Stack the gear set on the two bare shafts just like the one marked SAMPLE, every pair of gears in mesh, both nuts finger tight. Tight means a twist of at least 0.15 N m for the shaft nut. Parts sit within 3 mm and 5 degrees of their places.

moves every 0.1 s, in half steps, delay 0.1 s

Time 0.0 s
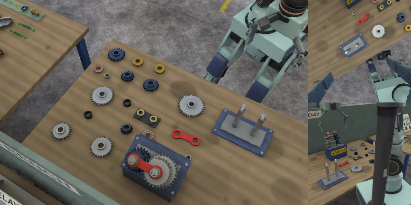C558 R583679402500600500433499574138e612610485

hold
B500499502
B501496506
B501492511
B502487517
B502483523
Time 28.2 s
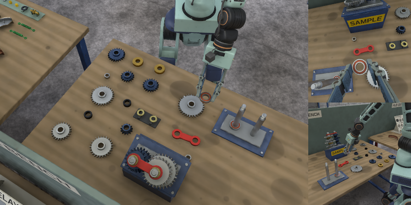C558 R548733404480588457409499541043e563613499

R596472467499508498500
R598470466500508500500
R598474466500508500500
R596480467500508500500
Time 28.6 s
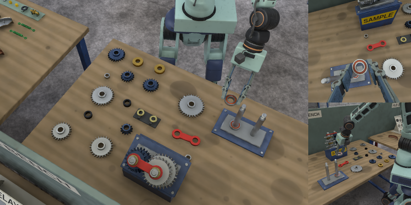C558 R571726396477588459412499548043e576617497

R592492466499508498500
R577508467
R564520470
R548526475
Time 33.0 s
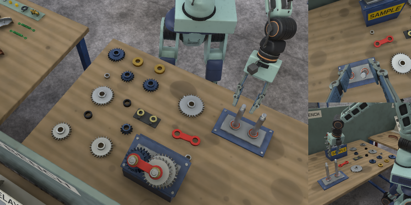C558 R569728390480592466414501551050e573618489

R403516525507500495500
R401518526506502498500
R402522528506502498500
R402524530507500495500
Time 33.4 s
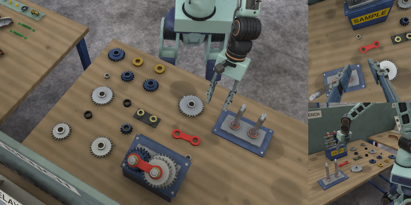C558 R547732396483594470414500551050e563616489

R403526531511500494500
R402528534511500494500
R406528533509500495500
R408528534509500497500
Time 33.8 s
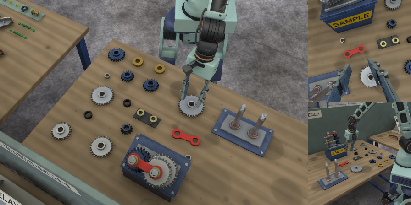C558 R526738403487596477414501551050e554616485

R406530535509500497500
R407530532509500495500
R404530535509500495500e463518466
R404532535509500497500e460520465
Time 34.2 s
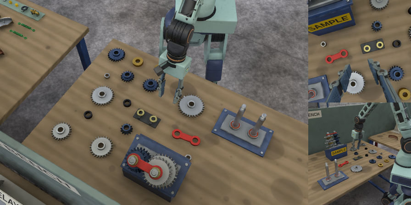C558 R506744411491598484414501551050e545619479

R406532535509500497500e452520466
R405532537507500495500e446522468
R407532536507500495500e445526470
R404532535508500497500
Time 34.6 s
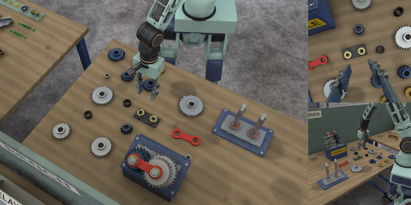C558 R485752419495599490414501551050e534624471

R404532535509500497500
R409532536508502497500
R405532537508502497500
R406530535508500497500
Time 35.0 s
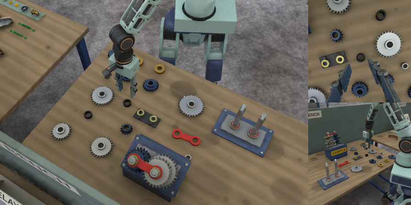C558 R467758426498600496414500552050e523630467

R415528529506500498500
R424524526
R438518522
R451514517
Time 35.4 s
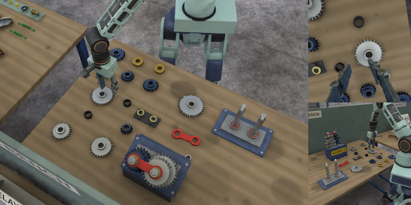C558 R446764434500600500414500552050e508640464

R471508508
R490502501
R500498500
R500500500500500500500
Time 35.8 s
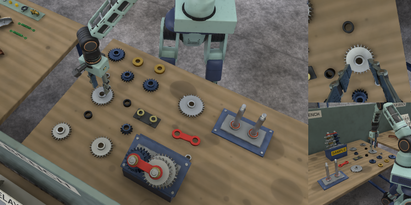C558 R441766435500600500414500552050e505642464

R500500500
hold
R500502500
R499518496
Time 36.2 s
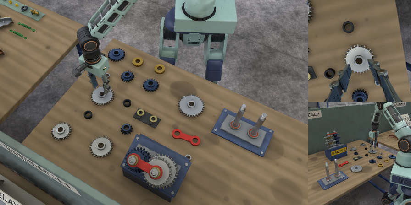C558 R441766435500600500414500552050e505642464

R497534492
R498538494
R499530498
R500520500
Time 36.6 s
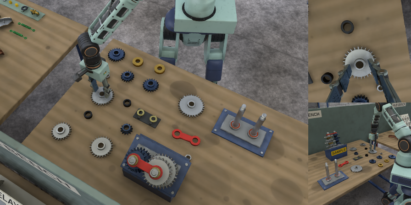C558 R441773434500600500414500552050e502646462

R500512500
R502506499
hold
hold
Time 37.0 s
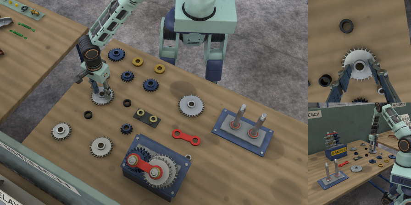C558 R441775434500600500414500552050e502647461

R500500500500500500473
hold
hold
hold
